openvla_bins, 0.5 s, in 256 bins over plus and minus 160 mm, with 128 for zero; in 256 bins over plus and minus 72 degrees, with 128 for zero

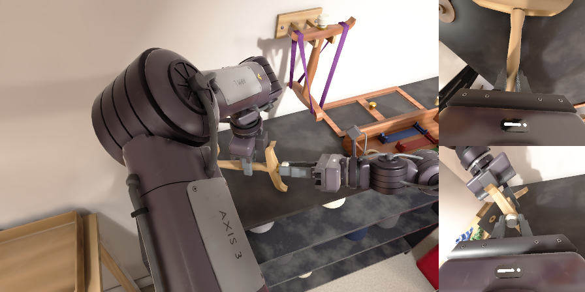R 158 53 685, -89 -2 46, 45 -25 86, 28. L 76 51 728, 14 72 68, 36 -68 64, 22. Base. Camera 1661, -2 -67 -74

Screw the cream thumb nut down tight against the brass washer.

128 128 128 99 127 144 0 128 128 128 128 128 128 0 128 128 128
